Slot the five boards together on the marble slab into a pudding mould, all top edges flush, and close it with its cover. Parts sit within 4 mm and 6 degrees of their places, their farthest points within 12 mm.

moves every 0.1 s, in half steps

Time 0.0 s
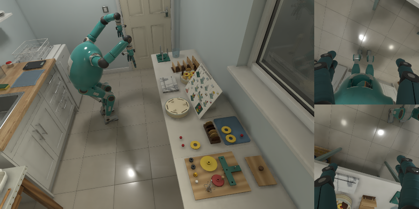C543 R426713638500600500452500588126t500425646i512574647m488574647e369688600 L384697757500600500548500413126t500575645i512426647m488426647e334663806

hold
B502499498
B506498491
B512496482
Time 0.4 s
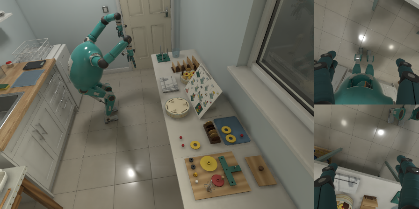C543 R426713635500600500454500589126t500425646i512574647m488574647e369688599 L386697755500600500547500412126t500575645i512426647m488426647e336663805

B519493473
B526490465
B531487458
B536485451
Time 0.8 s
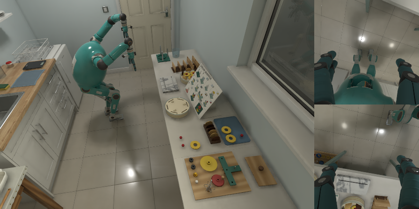C543 R429713621500600500464500593126t500425646i512574647m488574647e369688593 L404697745500600500537500407126t500575645i512426647m488426647e356663801

B541483443
B544482437
B548480432
B551478427
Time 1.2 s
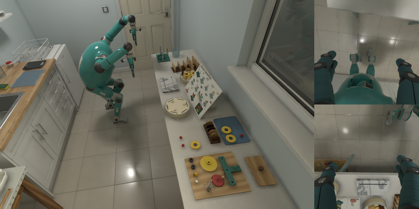C543 R431713600500600500481500598126t500425646i512574647m488574647e366688580 L426697726500600500520500402126t500575645i512426647m488426647e393663787

B553477424
B555476421
B557475420
B557474419
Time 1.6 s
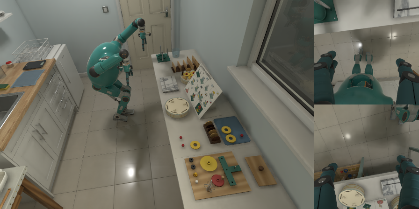C543 R426713565500600500508500600126t500425646i512574647m488574647e359688566 L456697688500600500493500400126t500575645i512426647m488426647e435663760

B557475419
B556476421
B554476423
B552477425
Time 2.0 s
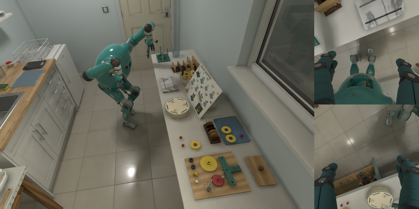C543 R414713536500600500532500595126t500425646i512574647m488574647e349688553 L472697648500600500469500405126t500575645i512426647m488426647e470663723

B549479430
B546481436
B542482441
B538484446
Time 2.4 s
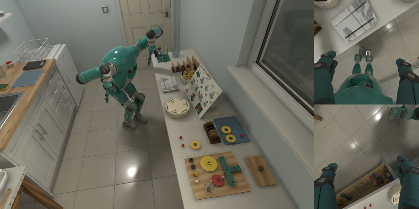C543 R399713516500600500549500587126t500425646i512574647m488574647e339688544 L478697614500600500452500412126t500575645i512426647m488426647e491663687

B533487453
B527489461
B522492470
B516494479
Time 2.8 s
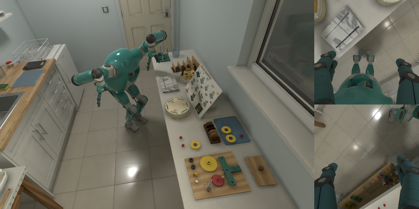C543 R389713505500600500559500581126t500425646i512574647m488574647e331688540 L478697595500600500442500418126t500575645i512426647m488426647e500663663

B509497487
B503499495
hold
hold
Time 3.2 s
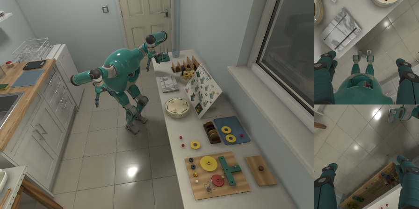C543 R387713504500600500560500580126t500425646i512574647m488574647e330688540 L478697592500600500441500419126t500575645i512426647m488426647e501663659

hold
hold
hold
L503500503t500499500i500501500m500501500
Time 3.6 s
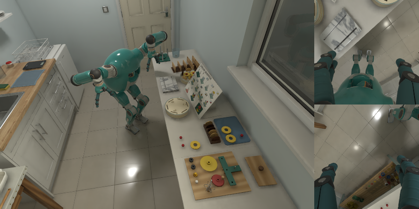C543 R388713504500600500560500580126t500425646i512574647m488574647e330688540 L478697592500600500441500419126t500575645i512426647m488426647e501663659

L514506515500502500500t500491500i500509500m500509500
L527514531t500488500i500512500m500512500
L547522555500506500500t500489500i500511500m500511500
L564528576500510500500t500492500i500511500m500511500
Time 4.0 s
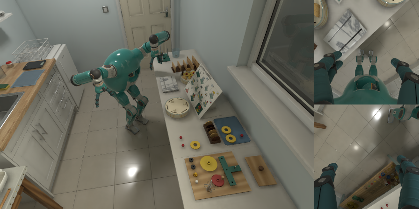C543 R388713504500600500560500580126t500425646i512574647m488574647e330688540 L484700599500600500439500421109t500564646i512438647m488438647e507665666

L578534591500512500500t500494500i500511500m500511500
L586540600500516500500t500494500i500511500m500511500e552536613
L589542605502518500500t500494500i500511500m500511500e540536616
L589540605502520500500t500493500i500511500m500511500e530542616
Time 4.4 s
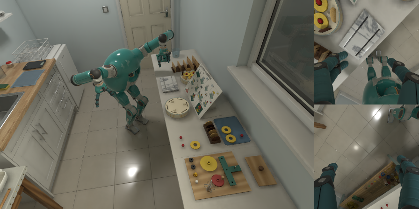C543 R388713504500600500560500580126t500425646i512574647m488574647e330688540 L504710624500600499429500430085t500555646i512453647m488453647e518673690

L591540605502522500500t500492500i500511500m500511500e519544613
L589540605502524500500t500492500i500511500m500511500e508544609
L589540605502524500500t500491500i500512500m500512500e497542607
L589542605502524500500t500491500i500512500m500512500e488538601
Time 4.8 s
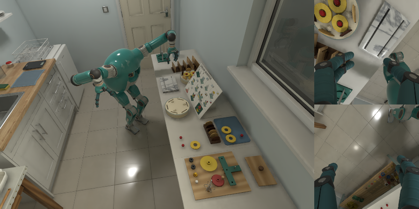C543 R388713504500600500560500580126t500425646i512574647m488574647e330688540 L521718644500600500419499441065t500546646i512464647m488464647e520682714

L589542603502524500500t500491500i500512500m500512500e480534593
L591540603500526500500t500489500i500506500m500506500e474528584
L589540605500526498500t500488500i500505500m500505500
L589542607502524498500t500487500
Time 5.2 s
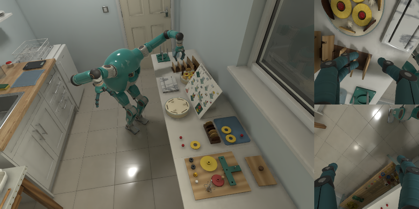C543 R388713504500600500560500580126t500425646i512574647m488574647e330688540 L543728670500600499409499460039t500531646i512475647m488475647e515689733

L589542605502522500500t500496499i500506499m500506499
L589542603502522500500t500487495i500512496m500512496
L589544603502520498500t500497500i500500499m500500499
L586544600502518498500t500499501i500496501m500496501
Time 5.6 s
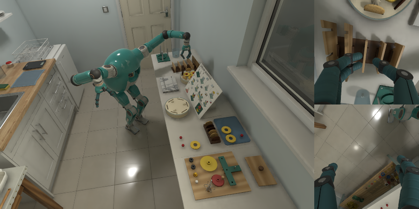C543 R388713504500600500560500580126t500425646i512574647m488574647e330688540 L560736690500600500404499472022t500522644i512483645m488483645e510693742

L576542592502514500500
L562538574502510500500
L544534552
L525528527500504498500
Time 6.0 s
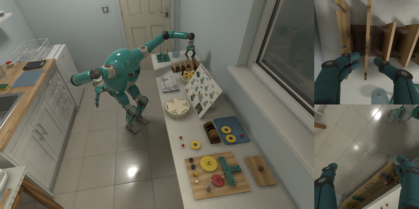C543 R388713504500600500560500580126t500425646i512574647m488574647e330688540 L575746707500600500402500479030t500524646i512477647m488477647e510694743

L510514510
L503504503
hold
hold
L493512497500498500500t500496500i500504500m500504500
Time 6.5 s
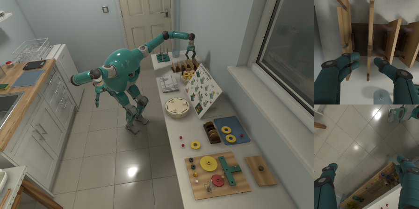C543 R388713504500600500560500580126t500425646i512574647m488574647e330688540 L575747708500600500402500480030t500524646i512477647m488477647e510695743

L489526496t500495500i500505500m500505500
L491536498500498500500t500495500i500505500m500505500
L496542501t500495500i500505500m500505500
L498536500t500495500i500505500m500505500
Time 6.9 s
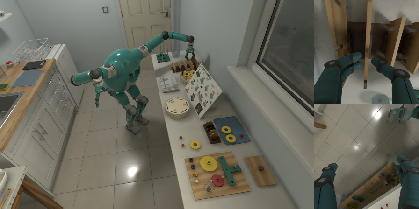C543 R388713504500600500560500580126t500425646i512574647m488574647e330688540 L574754708500600500402500479019t500518646i512482647m488482647e509695744

L500524500t500495500i500505500m500505500
L500510498t500495500i500505500m500505500
Lt500495500i500505500m500505500
L500500500t500495500i500505500m500505500
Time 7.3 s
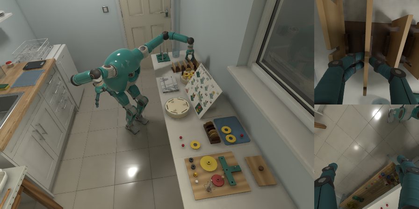C543 R388713504500600500560500580126t500425646i512574647m488574647e330688540 L574757708500600500402500479007t500512646i512488647m488488647e510696744

Lt500497500i500506500m500505500
Lt500494497i500505498m500505498
Lt500481490i500514493m500514493
L500490500t500471482i500522488m500522488
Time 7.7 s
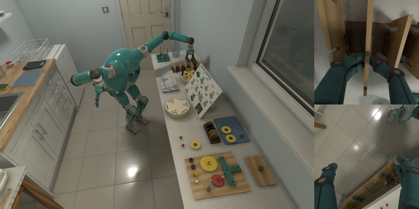C543 R388713504500600500560500580126t500425646i512574647m488574647e330688540 L574757708500600500402500479004t500511646i512490647m488490647e509696744

L500472500t500469479i500524486m500524486
L495444497500490500500t500469480i500525486m500524487
L490414490500474500500
L472404474500456500500t500470481
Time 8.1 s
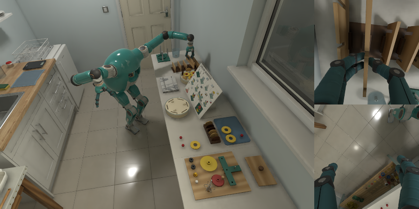C543 R388713504500600500560500580126t500425646i512574647m488574647e330688540 L573746707500600500405500470001t500509645i512491646m488491646e509694744

L444410453498442500500
L425434439498430502500
L417466430498422502500
L414490427498418502500
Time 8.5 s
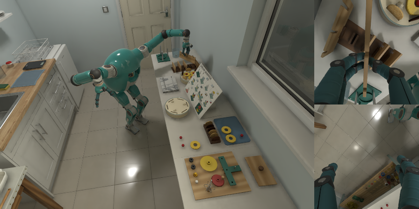C543 R388713504500600500560500580126t500425646i512574647m488574647e330688540 L560732697500600499425499433001t500509645i512491646m488491646e508692745

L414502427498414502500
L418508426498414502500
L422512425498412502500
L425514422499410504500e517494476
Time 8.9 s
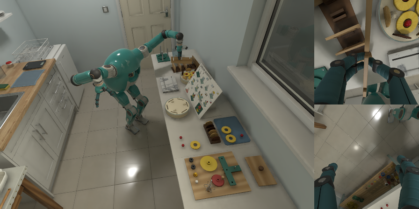C543 R388713504500600500560500580126t500425646i512574647m488574647e330688540 L540733679499600499488499401001t500509645i512491646m488491646e509692744

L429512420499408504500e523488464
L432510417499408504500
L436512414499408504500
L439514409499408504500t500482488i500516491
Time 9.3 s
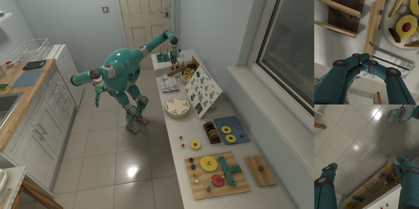C543 R388713504500600500560500580126t500425646i512574647m488574647e330689540 L526735663498600498546499411000t500498640i512499643m488499643e515690734

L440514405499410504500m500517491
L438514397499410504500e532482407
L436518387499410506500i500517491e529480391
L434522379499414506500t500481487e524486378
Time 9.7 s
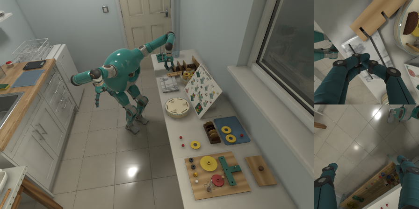C543 R388713504500600500560500580126t500425646i512574647m488574647e330688540 L511739638496600496595502468000t500498640i512499643m488499643e522686713

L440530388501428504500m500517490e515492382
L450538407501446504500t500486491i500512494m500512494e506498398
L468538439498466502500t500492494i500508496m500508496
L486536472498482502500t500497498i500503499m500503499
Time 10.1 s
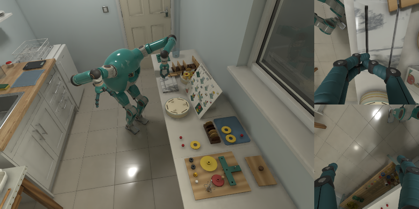C543 R388713504500600500560500580126t500425646i512574647m488574647e330688540 L501746617496600496600505509000t500499640i512499644m488498644e524686691

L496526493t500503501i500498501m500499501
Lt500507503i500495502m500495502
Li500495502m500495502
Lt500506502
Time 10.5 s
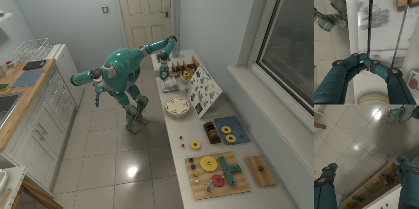C543 R388713504500600500560500580126t500425646i512574647m488574647e330688540 L500750616495600495599505512000t500503642i512495645m488495645e525687690

Rt500501500i500499500m500499500
Rt500509500i500491500m500491500 L507502513500504498500t500506502i500494501m500494501
R502500502t500512500i500488500m500488500 L517502529498514498500t500522504i500479503m500479503
R505500503t500511499i500489499m500489499 L530504553496534501500t500537502i500465501m500466501
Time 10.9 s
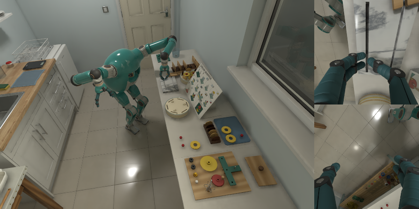C543 R388713504500600500560500580115t500433646i512565647m488565647e330688540 L502750619496600495600505507011t500514645i512486648m488486648e525688693

R507500503t500508499i500490499m500490499 L541506575494556499500t500536500i500469500m500469500
R507500503t500506500i500489500m500489500 L546508586493570497500i500476498m500476498
R507500505t500506500i500488500m500488500 L545508584493578497500i500488498
R507500505t500506500i500488500m500488500 L543508583493584495500m500494499e477510597
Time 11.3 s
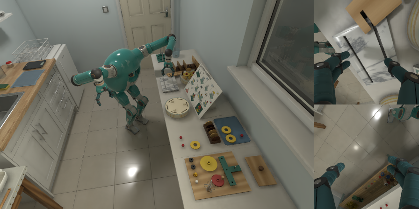C543 R389713505500600500560500580092t500443646i512552647m488552647e331689539 L511751637493599492591503459078t500549645i512454647m488454647e524692715

R507500503t500507500i500488500m500488500 L543508583490586494500t500501500e468504593
R505500503t500508500i500488500m500488500 L543510583492580493500
R505500503t500509500i500488500m500488500 L546514586492572492500t500499500
R504500501t500509500i500488500m500488500 L538514571494556493500
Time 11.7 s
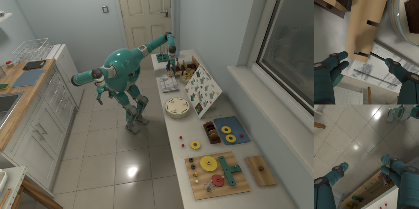C543 R390713506500600500560500580068t500452646i512537647m488537647e331689539 L520754655493599489552494415081t500550645i512452647m488452647e516693735

R504500501t500509500i500495500m500495500 L526516552497536495500
Rt500509500i500495500m500495500 L514512528500518498500
Rt500512500i500496500m500496500
R500500500t500501500i500499500m500499500
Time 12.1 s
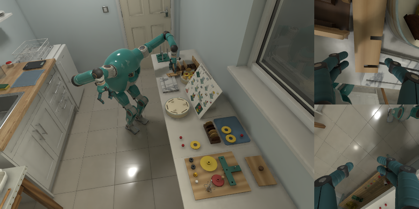C543 R391713506500600500560500580052t500462646i512531647m488531647e332689538 L524756662493599488537492407080t500549645i512452647m488452647e512694741

Rt500509498i500491498m500491498
Rt500505500i500499500m500499500
hold
Rt500506499i500497500m500497500
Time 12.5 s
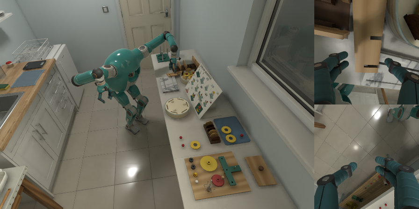C543 R391713506500600500560500580039t500470645i512527646m488527646e332689538 L524756662493599489537492407080t500549645i512452647m488452647e512694741

R500500502t500501500i500501500m500501500
R500500502502498498500
R500498502501498496500
R501498504501498496500
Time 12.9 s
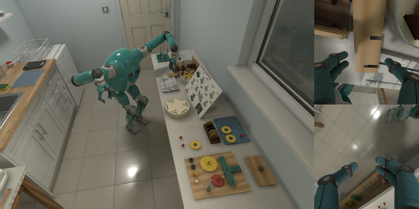C543 R391713506502600500559499581039t500471645i512527646m488527646e331689539 L524756662493599489537492407080t500549645i512452647m488452647e512694740

R503498503503496495500
R503498503503496493500e496508499
R503498505503496493500
R504498507502494491500
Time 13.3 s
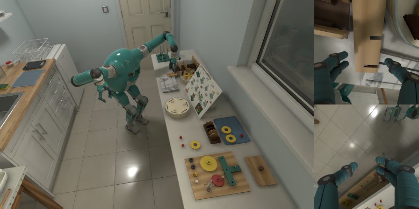C543 R392713508506600502556494583039t500471645i512527646m488527646e330690539 L524756662493599489537492407080t500549645i512452647m488452647e512694740

R504498507504494491500e494510501
R504498507504494491500e496514499
R506498507504492489500e494514499
R506496509505492487500e494512499
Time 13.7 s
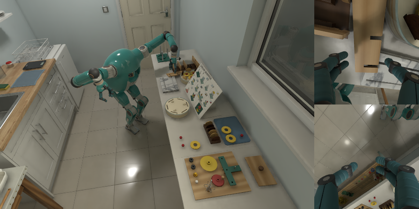C543 R393712509513599505552489585039t500471645i512527646m488527646e329692539 L524756662493599489537492407080t500549645i512452647m488452647e512694740

R506496509505492487500e494514499
R508498508505490487500e494516499
R508496510505490485500e492518500
R511496512505488485500e495520497
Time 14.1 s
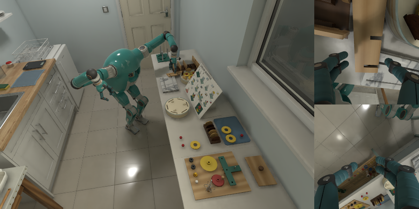C543 R395711512524596511543479588039t500471645i512527646m488527646e327696539 L524756662493599489537492407080t500549645i512452647m488452647e512694740

R511496512506488482500e495520497
R513496513506488482500e497518497
R515494513506486480500e501522494
R517494513506486480500e501526494
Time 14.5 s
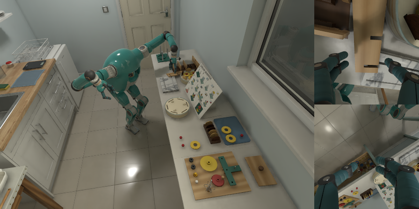C543 R399710515536592518530470591039t500471645i512527646m488527646e327700538 L524756662493599489537492407080t500549645i512452647m488452647e512694740

R518494515508484480500e501526494
R518492516507484478500e501528494
R520490516507484478500e506528490
R522490518507482478500e508530490
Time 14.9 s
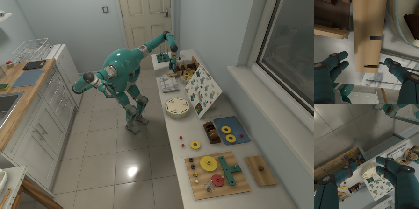C543 R403707519547584528513462591039t500471645i512527646m488527646e328706536 L524756662493599489537492407080t500549645i512452647m488452647e512694740

R525486519507480476500e510530490
R525486521507480476500e512526489
R527484521507480476500e519524485
R530482522507480476500e519528485
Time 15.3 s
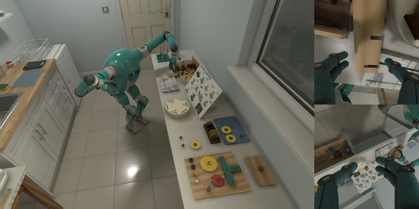C543 R409704524556572540492457590039t500471645i512527646m488527646e331712534 L524756662493599489537492407080t500549645i512452647m488452647e512694740

R529482520507480476500e521528485
R529486520507482478500e527528482
R530492516509484484500e531528483 Le500504500
R534498513508486490500e535522482 Le500502500
